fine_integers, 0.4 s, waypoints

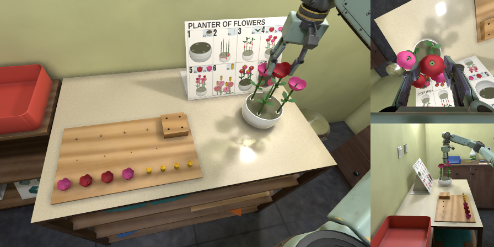R 746 -46 266, 0 0 -100, 3 100 0, 51. Base. Camera 229 197 629, 59 3 -81, 13 -99 6
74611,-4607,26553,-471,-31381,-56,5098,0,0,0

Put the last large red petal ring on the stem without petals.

74030,-4403,26353,-472,-31467,25,4528,-1,-2,0
